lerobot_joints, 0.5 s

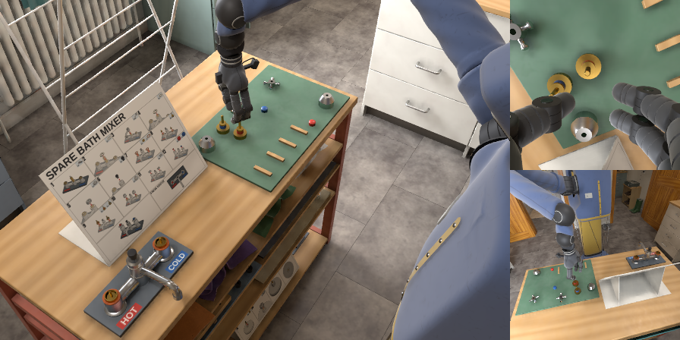R joints 119 39 -129 97 -67 20 -3, 811 -322 130, -1 1 -100, -84 54 1, 37, tips 0 -32 177, 15 27 178, -15 27 178. Torso joints 689. Base. Camera 176 694 1192, 33 -59 -74, -88 -48 -1
{"j1.pos": 118.5, "j2.pos": 39.0, "j3.pos": -129.3, "j4.pos": 96.8, "j5.pos": -67.4, "j6.pos": 19.6, "j7.pos": -2.9, "grip.pos": 24, "thumb_x.pos": 0.0, "thumb_y.pos": -32.2, "thumb_z.pos": 176.7, "index_x.pos": 15.2, "index_y.pos": 26.9, "index_z.pos": 178.3, "middle_x.pos": -15.2, "middle_y.pos": 27.0, "middle_z.pos": 178.1, "t1.pos": 688.9, "forward.pos": 0.0, "left.pos": 0.0, "turn_left.pos": 0.0}

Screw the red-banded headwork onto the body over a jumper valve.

{"j1.pos": 115.1, "j2.pos": 41.4, "j3.pos": -127.0, "j4.pos": 95.7, "j5.pos": -68.7, "j6.pos": 16.3, "j7.pos": -6.3, "grip.pos": 18, "thumb_x.pos": 0.0, "thumb_y.pos": -28.5, "thumb_z.pos": 175.8, "index_x.pos": 15.2, "index_y.pos": 23.7, "index_z.pos": 177.4, "middle_x.pos": -15.2, "middle_y.pos": 24.1, "middle_z.pos": 177.1, "t1.pos": 689.3, "forward.pos": 0.0, "left.pos": 0.1, "turn_left.pos": 0.0}
